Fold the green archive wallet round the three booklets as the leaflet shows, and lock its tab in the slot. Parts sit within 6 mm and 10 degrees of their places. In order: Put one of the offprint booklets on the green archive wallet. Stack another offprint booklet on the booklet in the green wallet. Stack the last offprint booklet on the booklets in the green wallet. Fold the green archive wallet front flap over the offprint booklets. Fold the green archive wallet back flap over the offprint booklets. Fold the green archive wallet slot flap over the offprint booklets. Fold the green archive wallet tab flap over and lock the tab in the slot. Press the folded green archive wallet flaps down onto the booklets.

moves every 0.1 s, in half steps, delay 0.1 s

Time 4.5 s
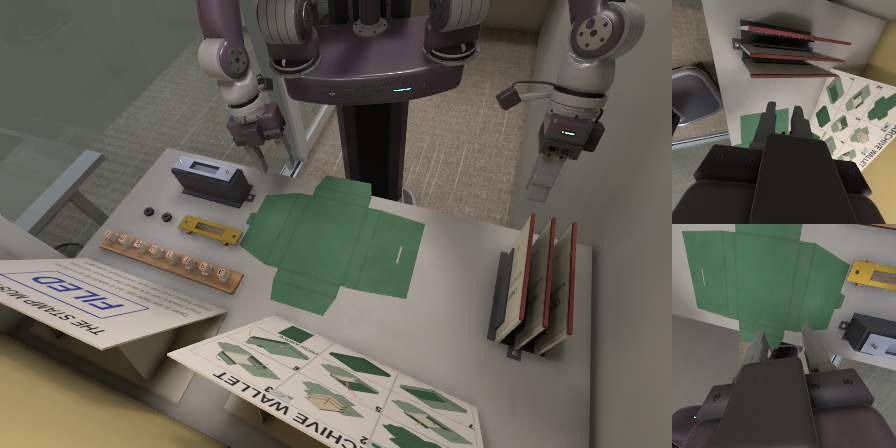C557 R455637374515597483401514493050e455526427 L569624337484591463454460421024e565529414

R488532484489430518500 L504510472485582466500
R490532483489430518500 L503510470482582466500
R487532482489430518500 L503510470481582464500
R488532484490430520500 L502510473482582463500
R487532482490432520500 L501510472484582465500
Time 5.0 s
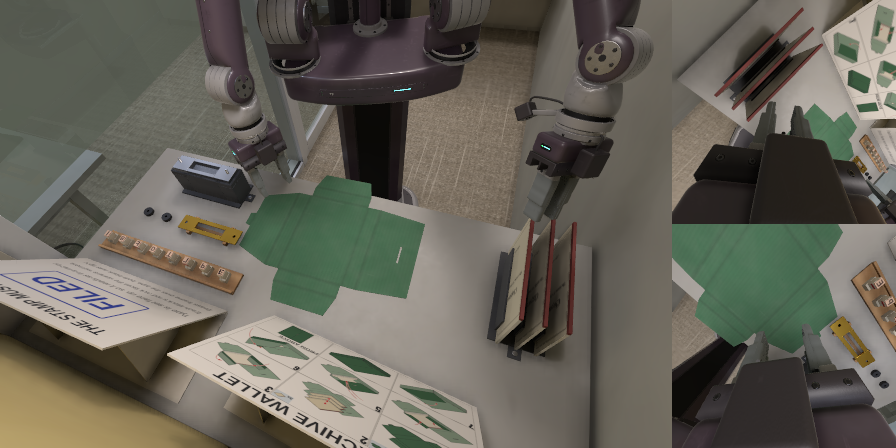C557 R452646369509598482424495435050e454531418 L570627329483591461405474482024e566534408

R487532482493432520500 L501510472484582465500
R488530484494434519500 L502510473482576466500
R494518492494458512500 L502506483489548478500
R497504500496484505500 L502500496496518491500
hold
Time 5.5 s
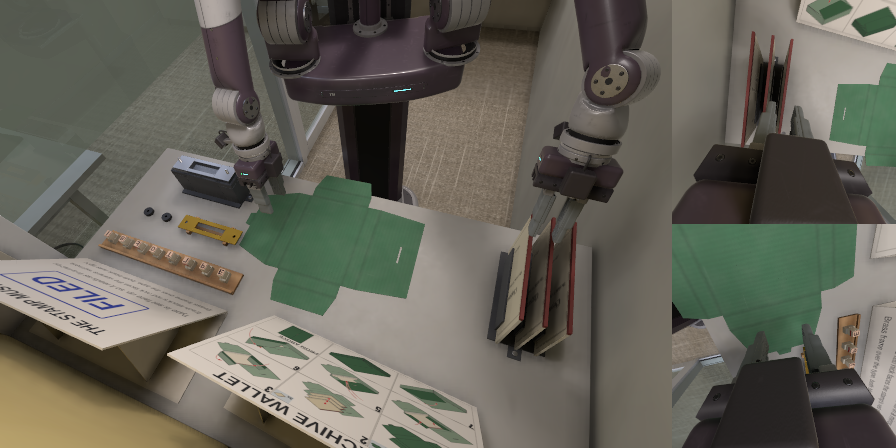C557 R449653365504598481465484408050e453537411 L570630323482590460408499539024e567539402

hold
hold
hold
R504526499507500500500 L495520494500498500500
R510552500512500499500 L490542487500496500500
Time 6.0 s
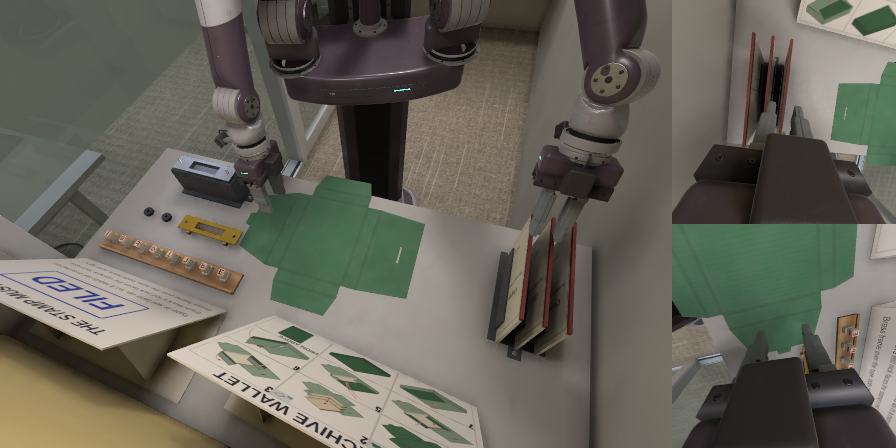C557 R449654365504598481466483407050e453537412 L570630322483590460408500540024e567539402

R513566500514500499500 L488552484500494500500
R513562500516500501500 L490548483
R513560500516500501500 L490542487498496501500
R511558502514500499500 L492538489
R508550501 L493532488
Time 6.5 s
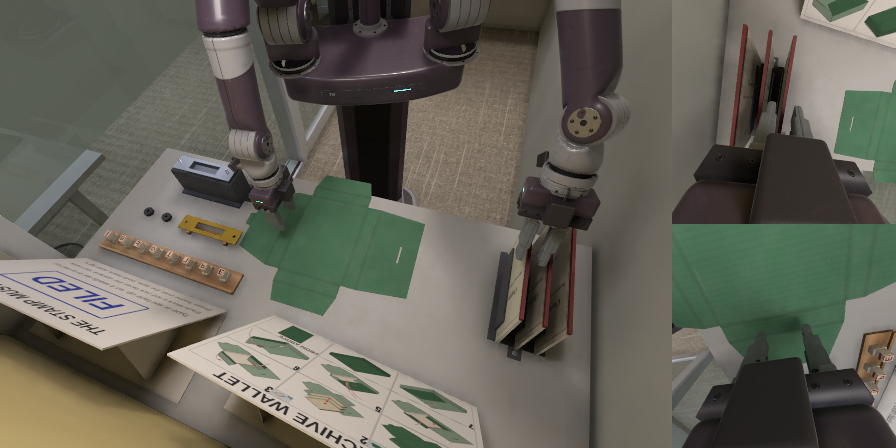C557 R452669365504600494466496406050e454548398 L567642319484590460407500537024e567546395

R504542502504500499500 L493530488
R501536502 L495530486
R502530503 L496528488
R514516505 L496518495
R528506507
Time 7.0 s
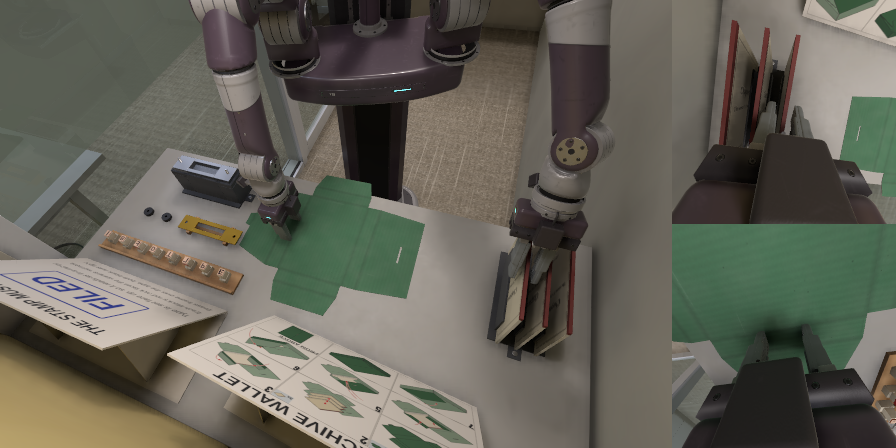C557 R453680365505600499466501406049e454558391 L566650315484590459407500537024e567552390

R536506508
R538506507
R539504508e526502491 L502500499e500504500
R536504508
R524504505 L500498500
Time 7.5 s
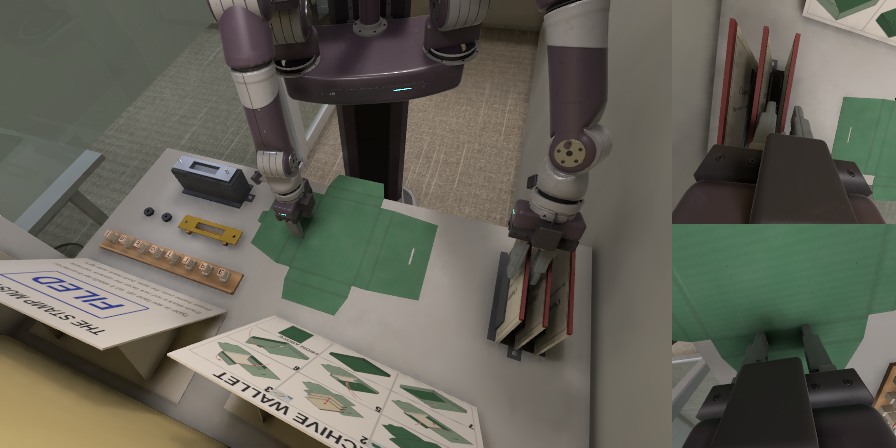C557 R461680366504600498466499406050e460557390 L566651315484590459407500537024e566553390

hold
hold
hold
hold
hold
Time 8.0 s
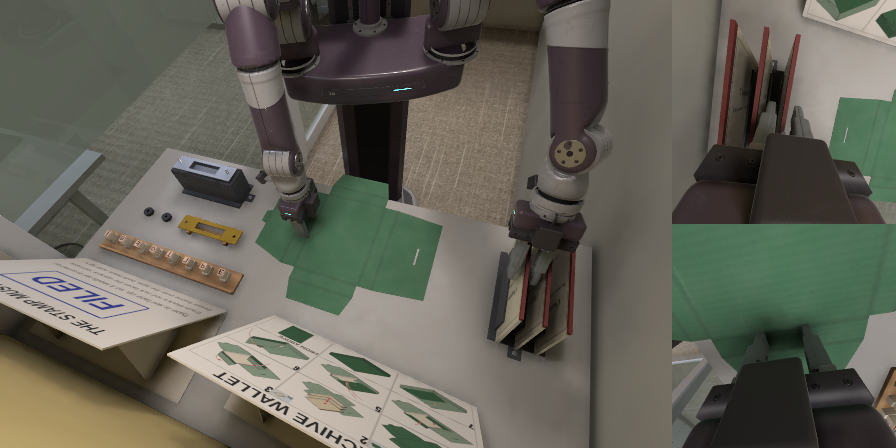C557 R464680366504600498466499406050e462557390 L566651314484590459407500537024e566553390

L500498503
L500496503
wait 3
R501494502500500500500 L500498503500500500476
R501486502
R498486497499502498500
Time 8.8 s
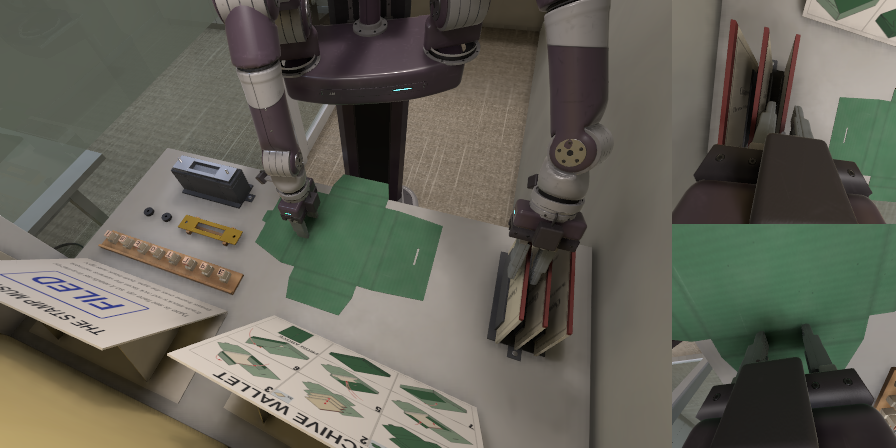C557 R464680366504600498466499406050e462557390 L566651314484590459407500537024e566553390

R494492495500504497500 L500494503
R495502496502504499500 L500470503
R497508500 L498440501
R500510503 L498410501
R500506503 L495398506
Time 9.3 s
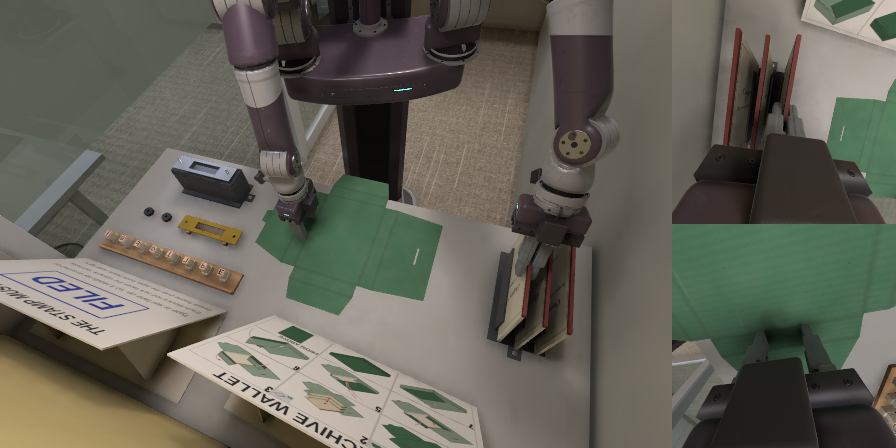C557 R464679365505600498464500407050e461557390 L566647314484590459407500537009e566550392

R500502503 L470408520502500506500
L441432532505500514500
L414474545508502521500
L398508554510502527500
R500502503e500504500 L389528559512502529500e474492505
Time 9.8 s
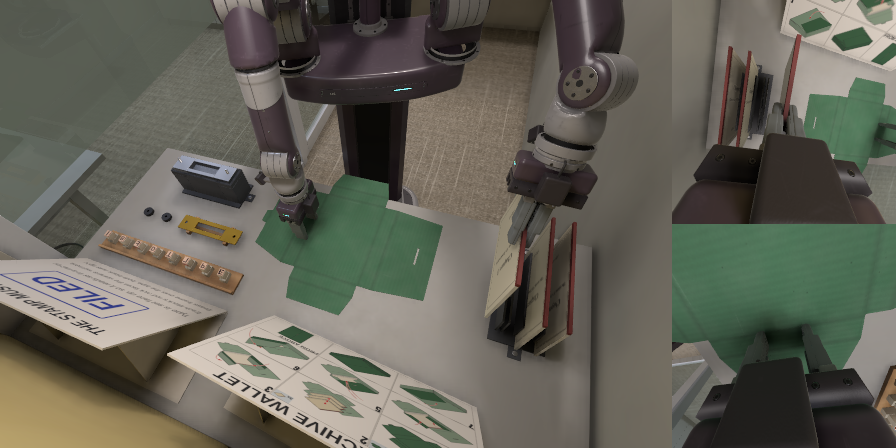C557 R464680365505600498464500407050e461557390 L558627319479590461407494536009e562539401

Re499504498 L387532560512502529500e473496500
L389532561512502529500
L389532561512500529500
L390532560512502529500
L391532562512502529500
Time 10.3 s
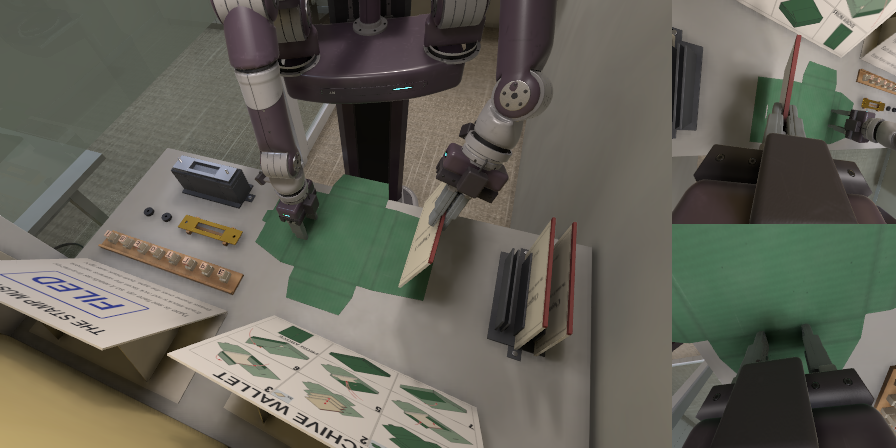C557 R464680365504600498464500407050e461557390 L530635334457585470412468534009e555538403

L390530560509502528500
L391530562509500528500
L396532558512502529500
L405534554512502529500
L425546544511502532500
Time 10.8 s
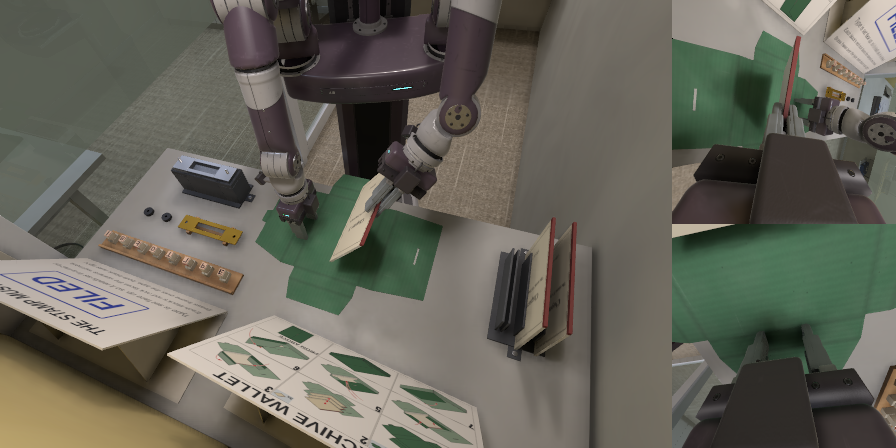C557 R464680365505600498464500407050e461558390 L500644351436574478424443530009e546544402

L447556532511500532500
R500502503 L473558518509500526500
L492550509506500518500
L501530504
L501512504
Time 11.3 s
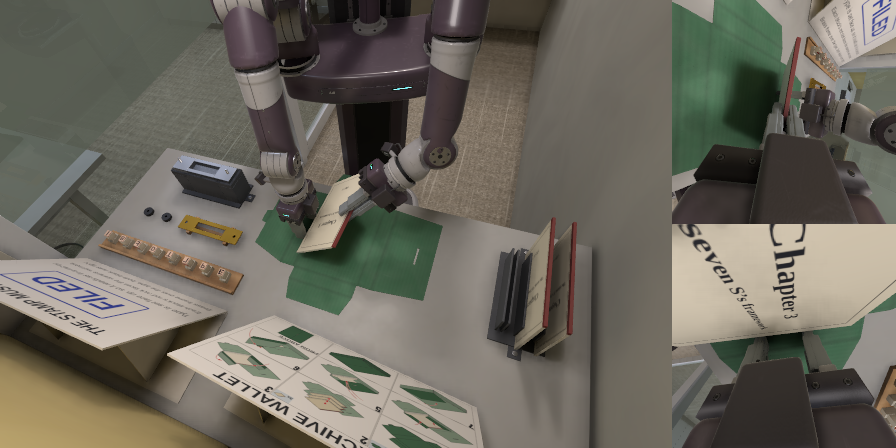C557 R464680365504600498464500407049e461557390 L488657357421559484439425524009e542560394

hold
L500498503501500502500
hold
hold
L490502487497496502500
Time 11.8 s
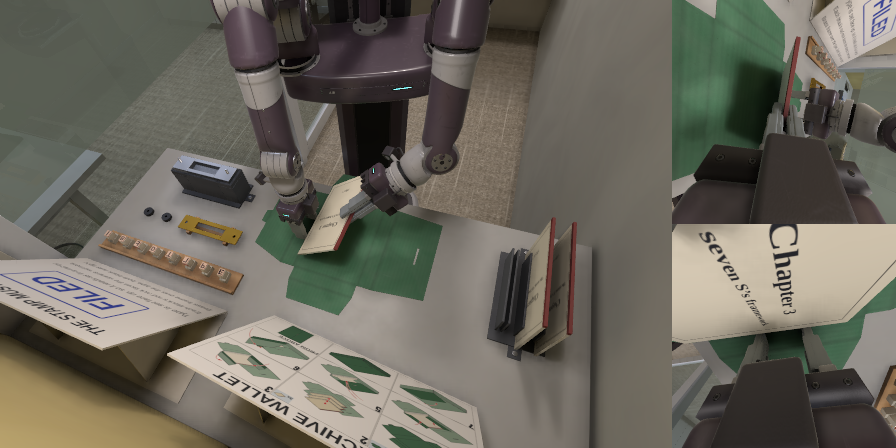C557 R464680365504600498464500407050e461557390 L488659357420558485440424524009e542562394

L485506476495490504500
L487508482
L494508495
hold
hold
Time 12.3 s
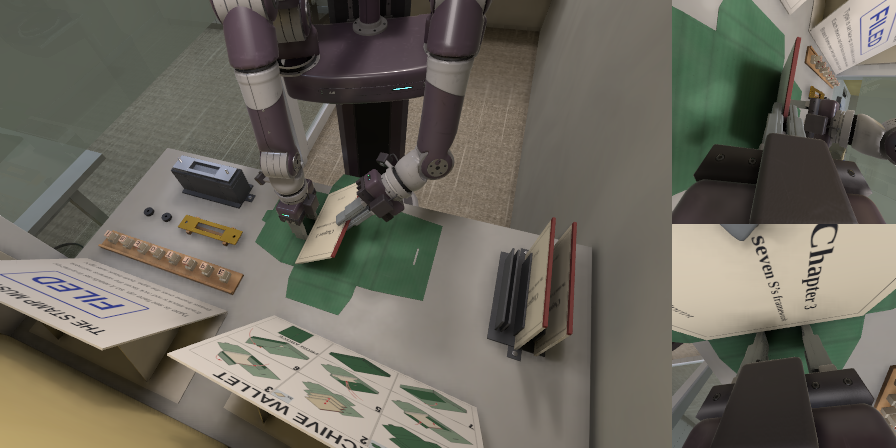C557 R464680365504600498464500407050e461557390 L486660354420557480440423523009e540564393

L500500503
hold
L500500503500500500515
hold
hold
hold
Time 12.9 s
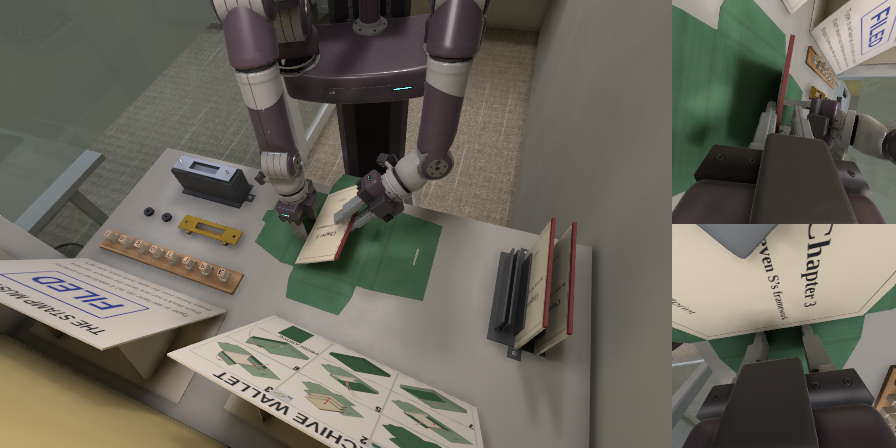C557 R464680365504600498464500407050e461557390 L486661354420557480440423523024e540564393

L503502500
L514516495
L528534491
L534544489
L534544489
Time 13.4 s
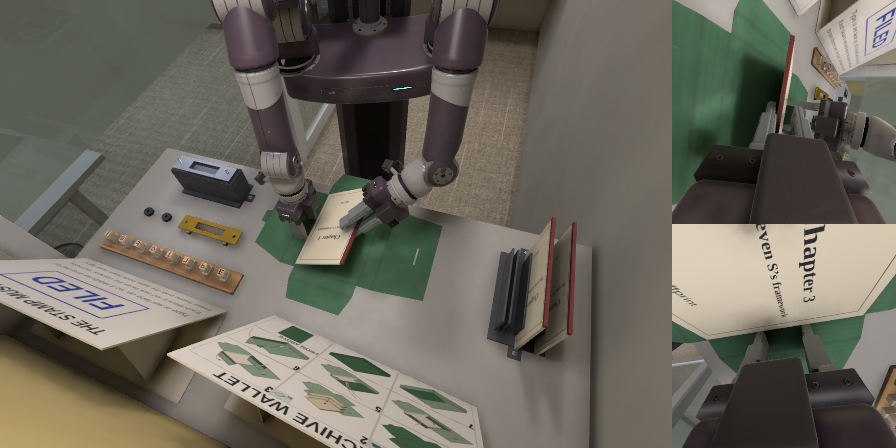C557 R464680365504600498464500407050e461558390 L490666352420556480440423523024e542568391

L532540489
L532534489499498498500
L536522488
L540506487
L552484486498500494500
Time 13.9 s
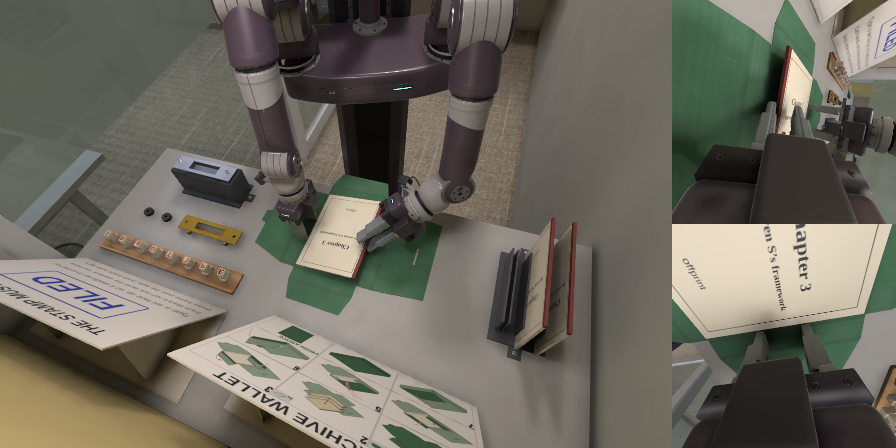C557 R464680365504600498464500407050e461557390 L498674349420557480440423523024e547577386

L562464483496500488500
L570448480494500482500
L574436479493500478500
L582428476492502473500
L588422471492502469500
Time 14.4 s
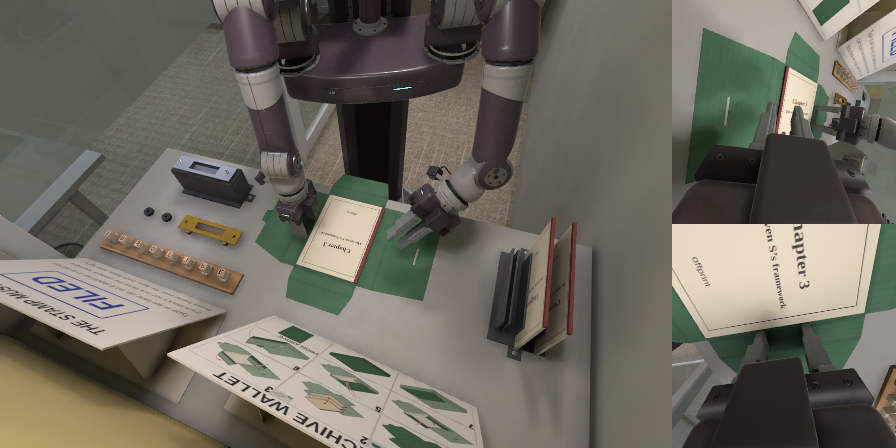C557 R464680365504600498464500407050e461557390 L516663344428566477430433526024e556566389

L593418467490500467500
L596416468490500467500
L598418467490502467500
L602424466492502466500
L607434462491500464500
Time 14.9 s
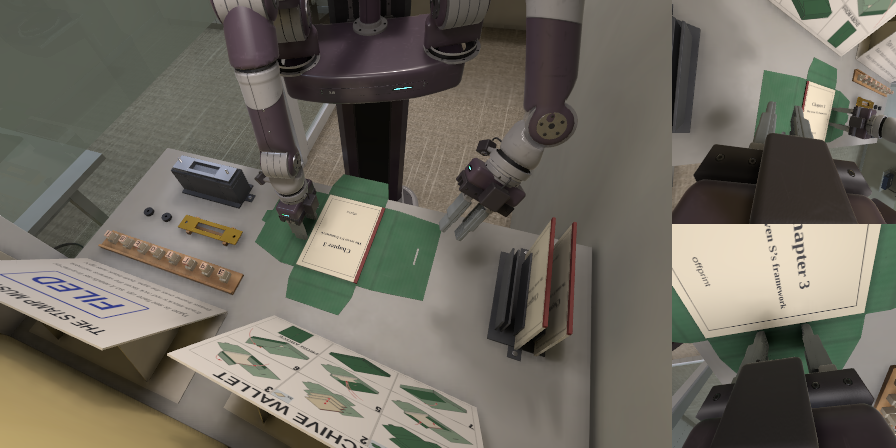C557 R464680365504600498464500407050e461558390 L540643335448580471416457533024e563547398

L611444461488500461500
L616458461487500460500
L614476459488502461500
L596500455490500467500
L572522456492500473500
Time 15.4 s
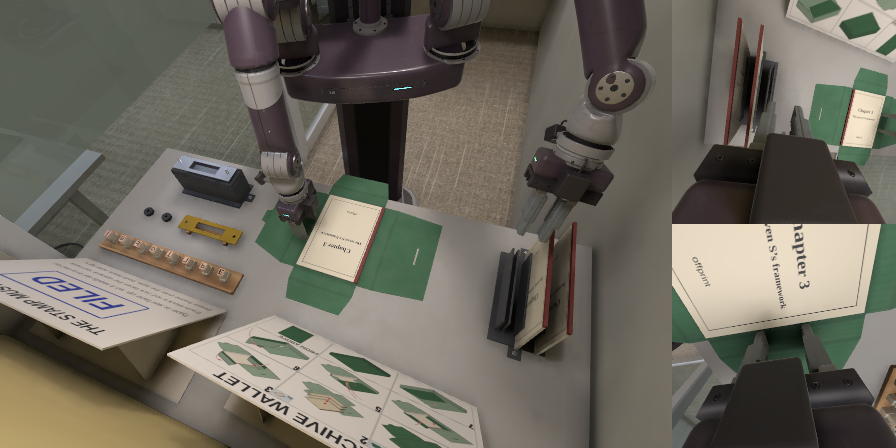C557 R464680365504600498464499407050e461558390 L569633324475589462407490536024e568541401

L537540462494500482500
L509550468
L494552475
L489548478
L488544481
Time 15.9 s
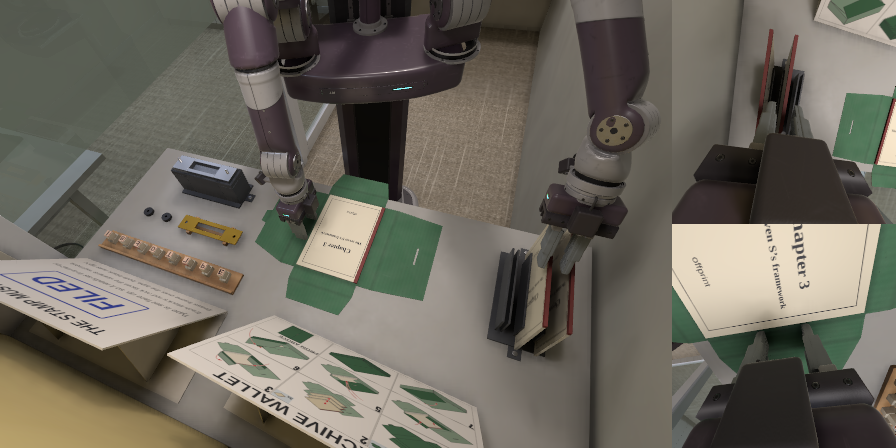C557 R464680365504600498464499407050e461557390 L575644315484590460407500537024e571550393

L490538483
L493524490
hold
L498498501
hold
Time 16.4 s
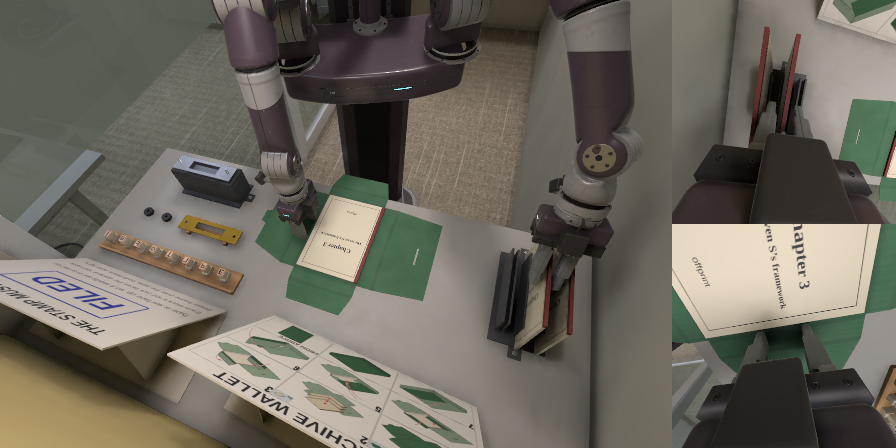C557 R464680365504600498464499407050e461557390 L574651312484590459407500537024e571556389

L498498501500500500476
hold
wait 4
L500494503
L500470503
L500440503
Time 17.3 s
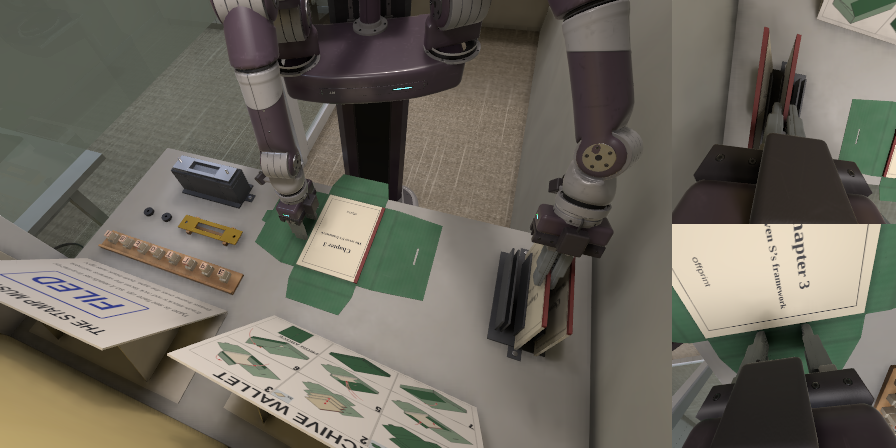C557 R464680365504600498464499407050e461557390 L574651312484590459407500537009e570556389

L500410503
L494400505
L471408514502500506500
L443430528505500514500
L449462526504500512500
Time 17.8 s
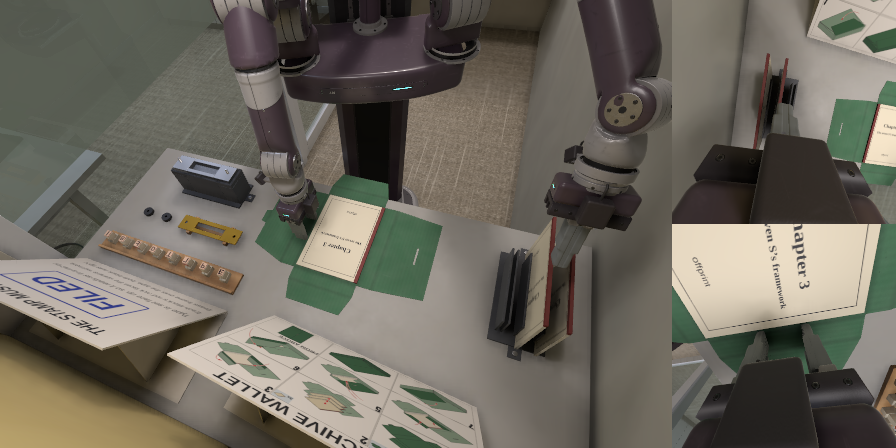C557 R464680365504600498464499407050e461557390 L572631313483590459407499536000e568545396

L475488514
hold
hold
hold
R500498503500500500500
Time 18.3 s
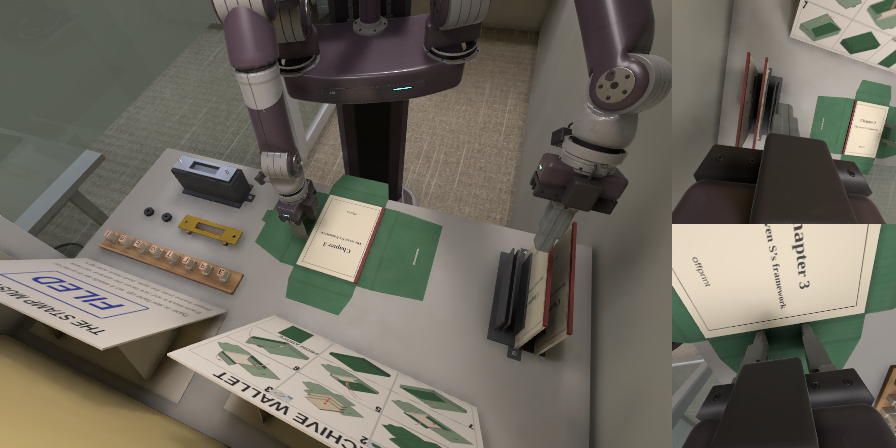C557 R464680365504600498464500407050e461557390 L565626316479589461407493536000e566542399

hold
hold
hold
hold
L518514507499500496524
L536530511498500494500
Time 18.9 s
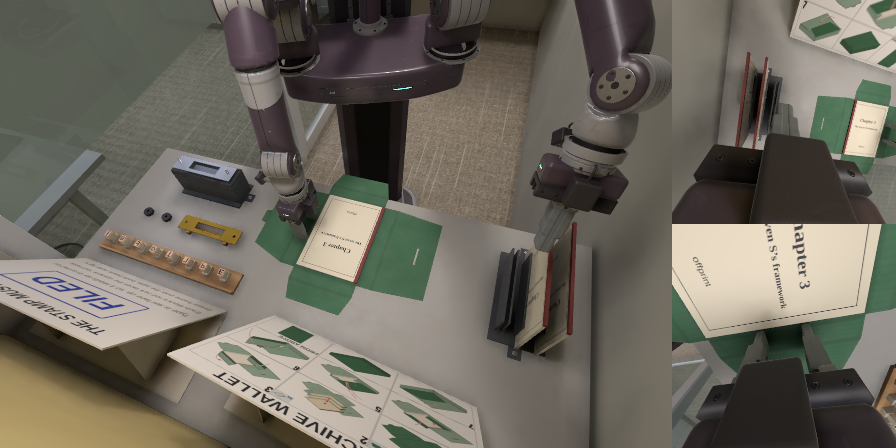C557 R464680365504600498464500407050e461557390 L566626316479589461407494536000e566542399

L544538512497500492500
L542540509497500492500
L528542501498500494500
L516544495499500496500
L503544490
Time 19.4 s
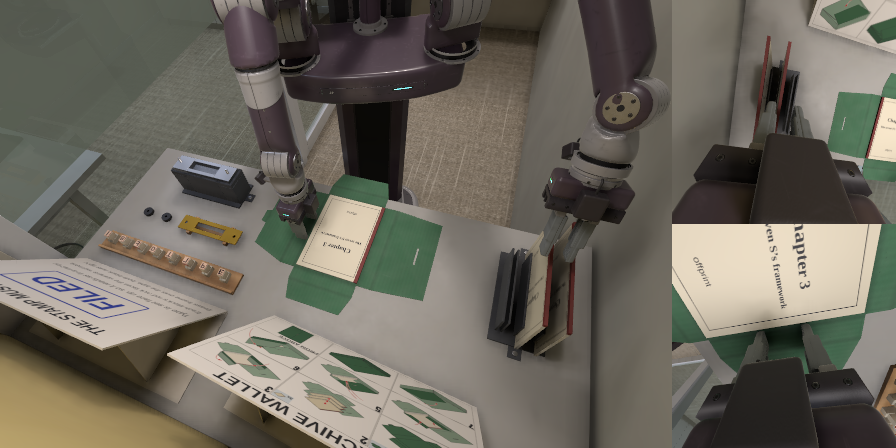C557 R464680365504600498464500407050e461557390 L575637317483590459407499537024e570545397

L495542486
L492538486
L493534488
L495532486
L495530486
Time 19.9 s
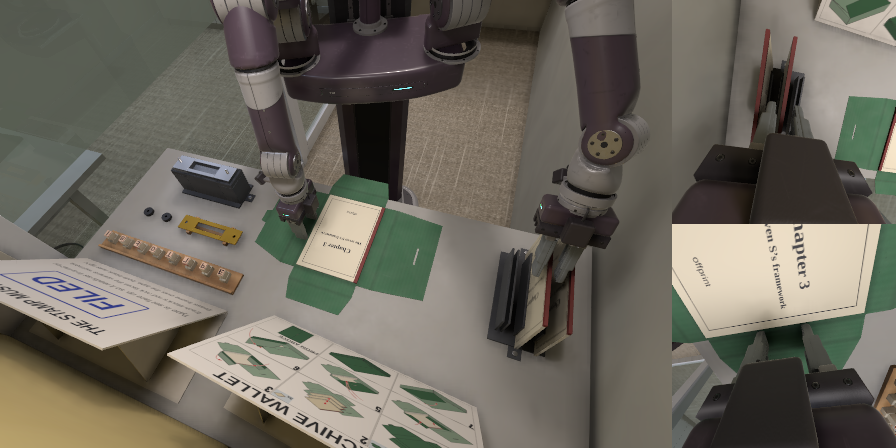C557 R464680365504600498464500407050e461557390 L574648313484590460407500537024e570553391

L497518492
hold
hold
hold
hold
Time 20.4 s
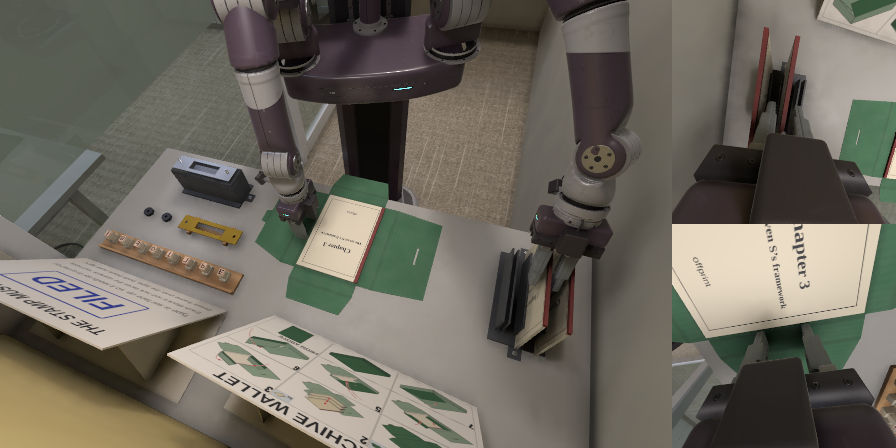C557 R464680365504600498464500407050e461557390 L574651311484590459407500537024e570556389

L498498501500500500476
hold
hold
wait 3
L500492503
L500470503
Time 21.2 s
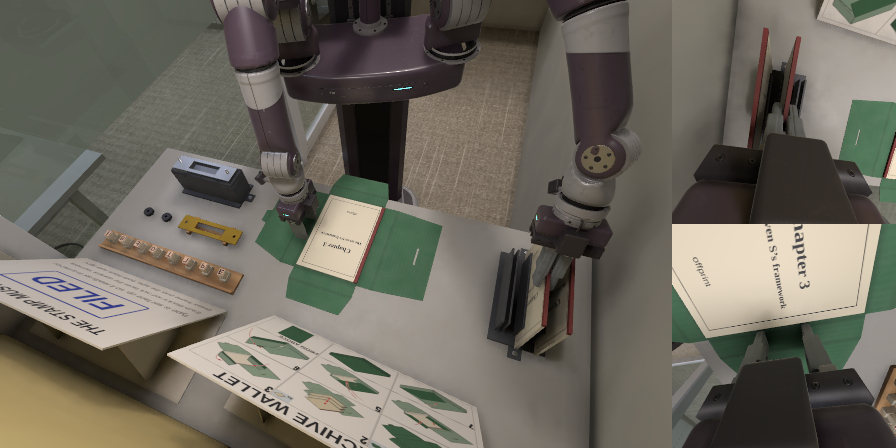C557 R464680365504600498464500407050e461557390 L573651311484590459407500537009e570556389

L500440503
L498412504
L492398506
L469404516502500506500
L442428529505500514500
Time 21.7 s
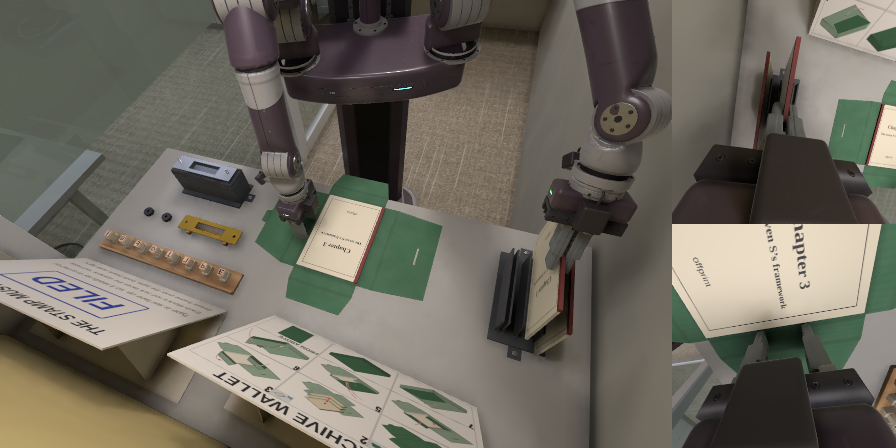C557 R464680365504600498464500407050e461557390 L573636311484590459407500536009e569548394

L413468541506500521500
L394504549508500524500
L385524554508500527500
L385528554508500527500
L385528557509500528500
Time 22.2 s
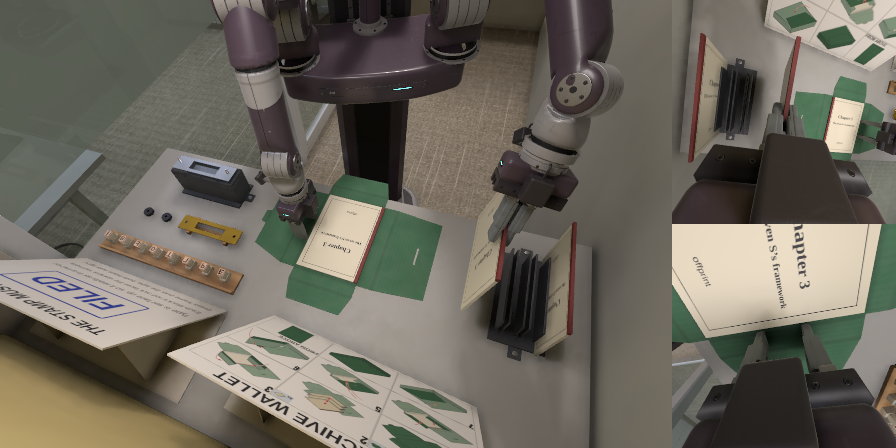C557 R464680365504600498464500407050e461557390 L549630323468587464408480535009e562540401

L385526557510500527500
L387526555509500526500
L387526555508500527500
L387526555509500528500
L387526555509500528500
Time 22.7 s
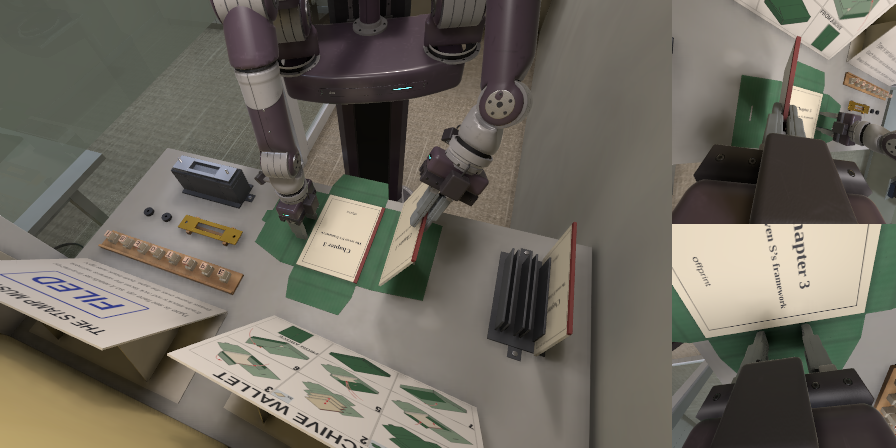C557 R464680365504600498464500407050e461557390 L520638337449580470415458531009e554541404

L389526556508500527500
L391526555508500527500
L398532551509500528500
L411538545509500528500
L438550531509502528500
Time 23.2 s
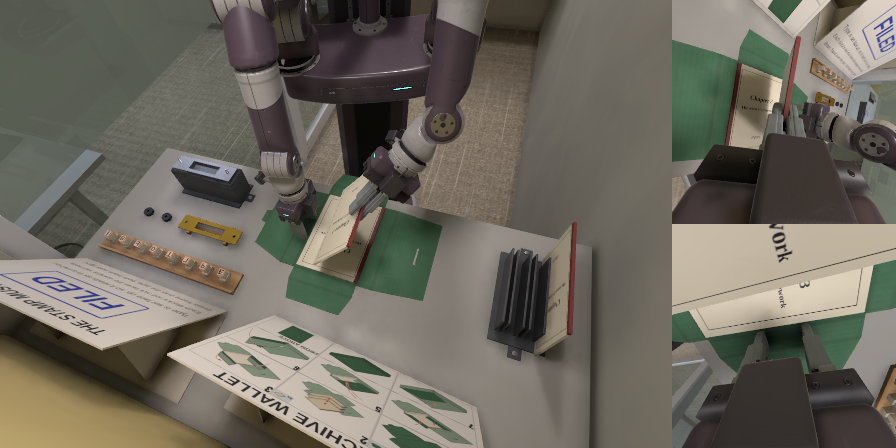C557 R463680365504600498464500407050e461557390 L494644349433570475426439527009e544548404

L467562520509502528500
L486560511506500521500
L495546506502500513500
Re501502502 L498526507e497526480
L498514507
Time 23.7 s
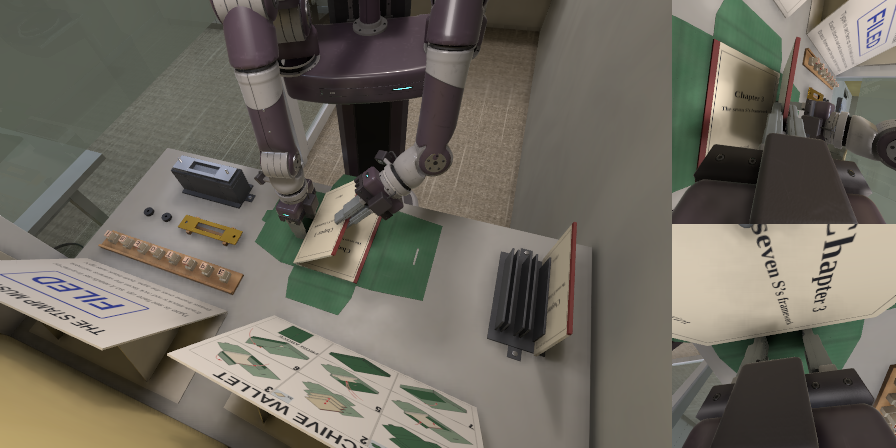C557 R463680365504600498464499407050e461557390 L485658353421557479439424523010e541563397

hold
hold
L500500503500498500515
hold
hold
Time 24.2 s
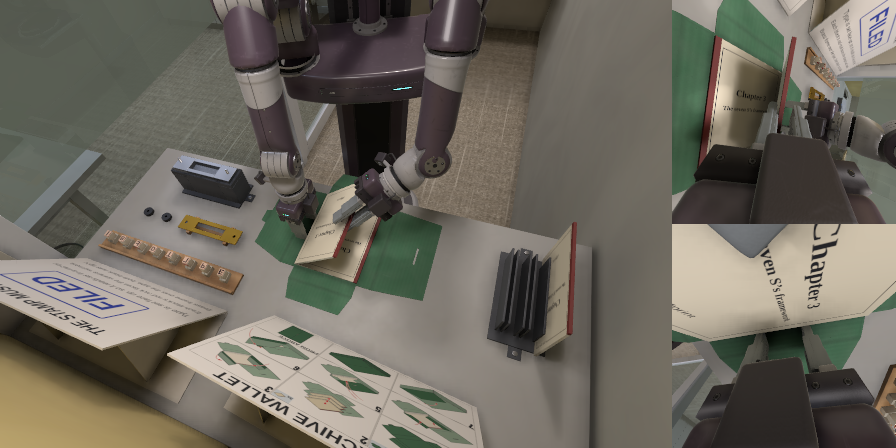C557 R463680365504600498464499407050e461557390 L485660354421557479439424523021e540565396

hold
L503500500
L515516496
L528532491
L534540489
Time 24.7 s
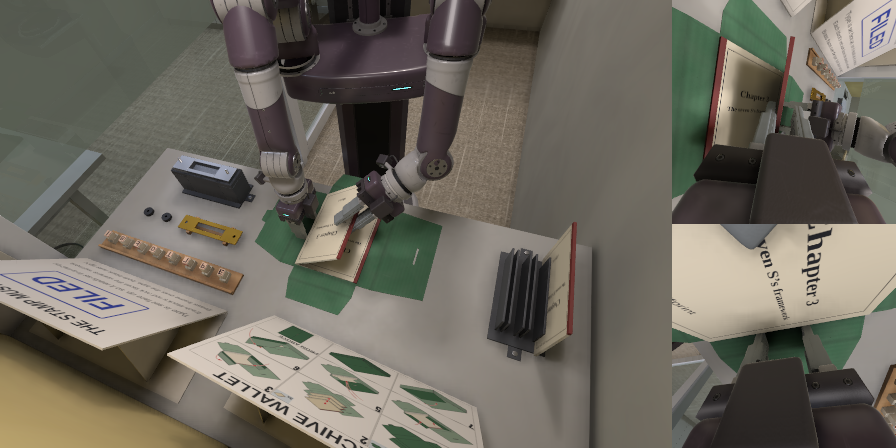C557 R463680365504600498464500407050e461557390 L487662353421557479439424523025e541566395

L534542489
L533540490500500500500
L533536490
L534524489
L538512487
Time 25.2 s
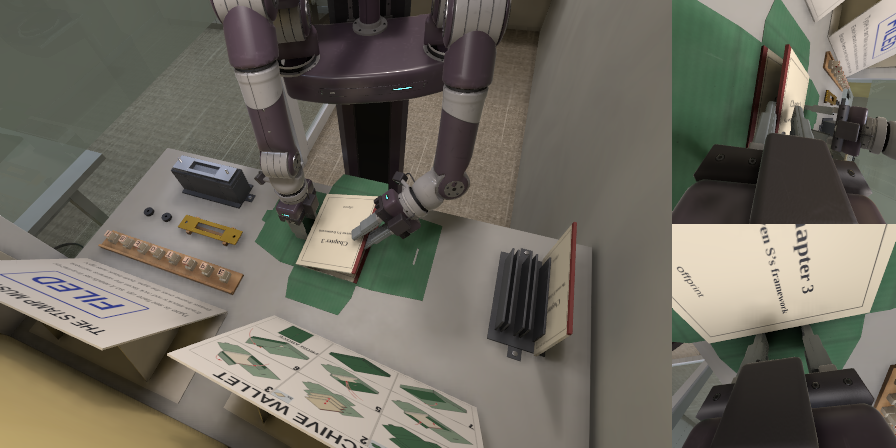C557 R463680365504600498464500407050e461557390 L495673350420557480440423523025e546575389

L546492485498500494500
L556474485497500490500
L565456483495500484500
L571444481494500482500
L580434477493500478500
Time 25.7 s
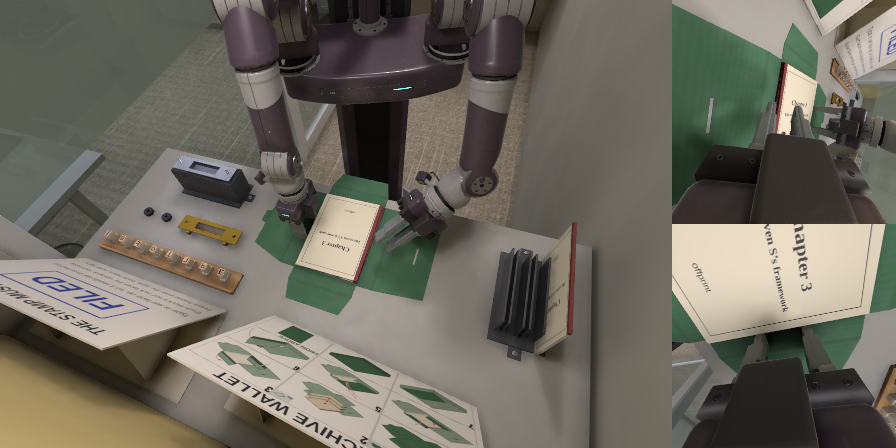C557 R463680365504600498464500407050e461557390 L509667345425562478434429525024e553571389

L587430472492500473500
L593428470491502472500
L597424469493502470500
L600424467492500469500
L601428464492500469500
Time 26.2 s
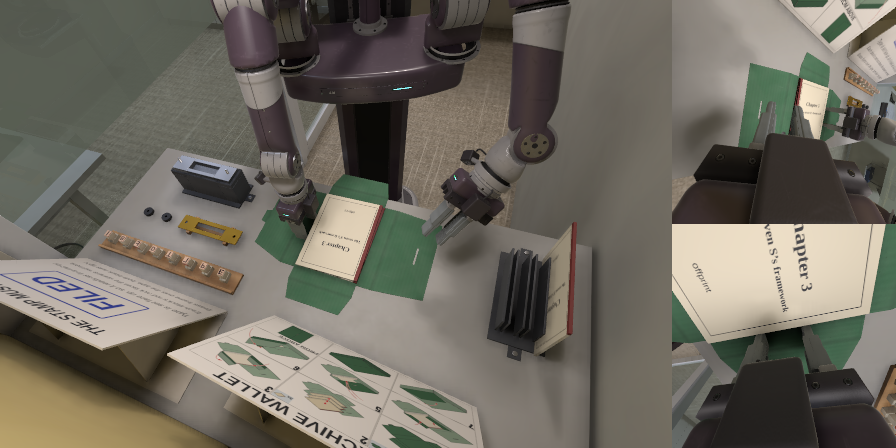C557 R464680365504600498464500407050e461557390 L533649337441576473420448530024e562554396

L604434465492502469500
L606440465490502467500
L612450463490500467500
L613460460489500466500
L614474459489500466500
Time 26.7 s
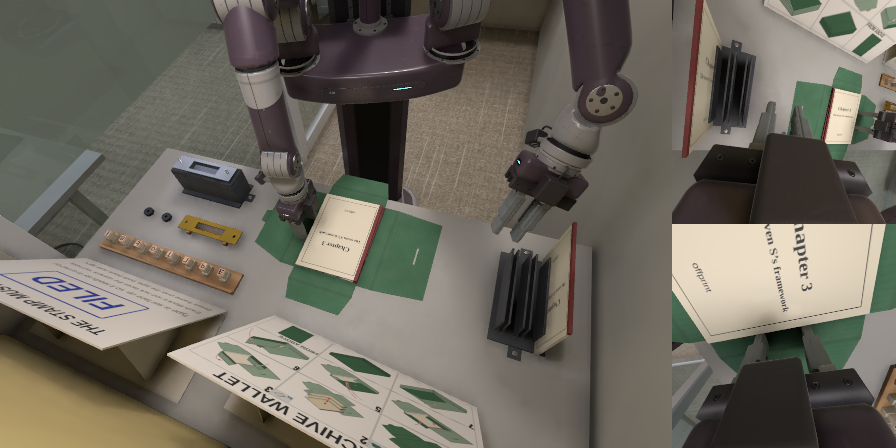C557 R464680365504600498464500407050e461557390 L560635327462586466410474534024e568544401

L610486460489500466500
L592506459491500472500
L564526459493500478500
L531542464495500486500
L506550471
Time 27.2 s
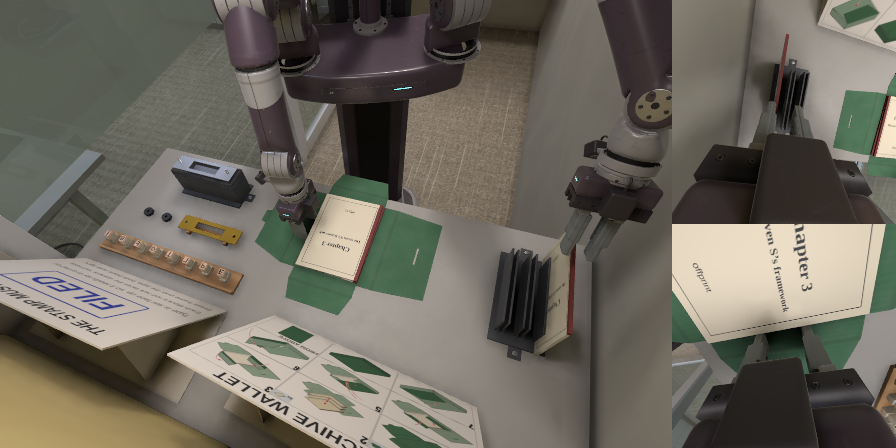C557 R464680365504600498464500407050e461557390 L582635316482590460407497536024e574548397

L492550476
L489548478499498498500
L488542481
L491538484
L493522490
